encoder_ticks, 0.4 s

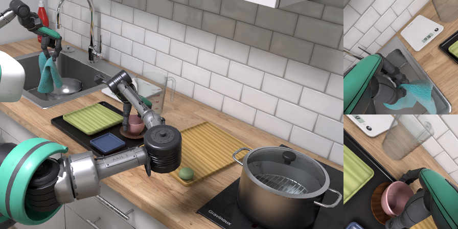R joints 114 46 -90 103 65 -80 65, 601 -156 56, 0 -2 -100, 99 -13 1, 87, tips 15 -4 124, 24 98 125, 6 97 125, -10 40 65, -21 39 59. L joints 112 43 -68 69 84 -83 4, 660 247 182, -1 0 -100, -93 38 1, 2, tips 9 -34 124, 23 -49 125, 5 -54 125, -10 -43 56, -22 -42 51. Torso joints 170. Base. Camera -484 -757 779, 81 34 -48, 43 -90 8
3344,2575,1020,3217,2790,1137,2788,87,15,-4,124,24,98,125,6,97,125,-10,40,65,-21,39,59,3327,2540,1274,2835,3003,1108,2090,2,9,-34,124,23,-49,125,5,-54,125,-10,-43,56,-22,-42,51,170,0,0,2048

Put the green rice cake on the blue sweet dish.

3366,2584,1043,3214,2818,1110,2764,87,15,-4,124,24,98,125,6,98,125,-10,40,66,-21,39,59,3328,2540,1274,2836,3002,1107,2091,0,17,-58,116,20,-40,121,5,-42,119,-10,-43,55,-21,-41,51,170,0,0,2048
